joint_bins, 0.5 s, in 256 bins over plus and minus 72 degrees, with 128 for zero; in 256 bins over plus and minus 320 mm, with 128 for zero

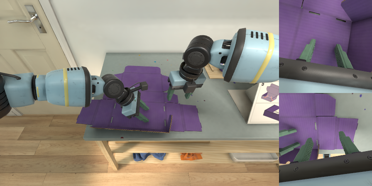R joints 117 35 -101 97 90 -76 53, 524 -154 102, 4 5 -100, 15 -99 -5, 65. L joints 104 23 -105 88 104 -40 -39, 494 -26 18, -4 -59 -81, -100 6 0, 49. Torso joints 424. Base. Head 0 50. Camera 180 1 528, 65 0 -76, 0 -100 0

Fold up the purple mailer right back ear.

119 118 129 93 133 131 121 151 128 128 128 128 128 128 128 115 128 128 128 128 128 128
